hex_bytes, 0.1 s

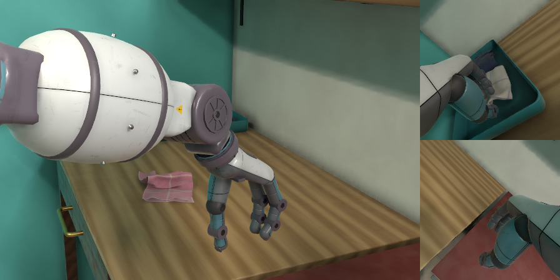R 56 404 774, 0 100 -1, 79 1 62, 62, tips 21 17 154, 30 99 155, 6 99 154. L -165 498 1777, 11 99 11, -92 14 -36, 25, tips 21 -35 153, 30 -80 154, 6 -80 154. Base. Camera 543, 0 30 95, 100 -1 0

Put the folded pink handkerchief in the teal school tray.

8008008008008008007B480080080080080080080080080080E7F174D80180481CB7C8008268008007CD8008007CD800800800800
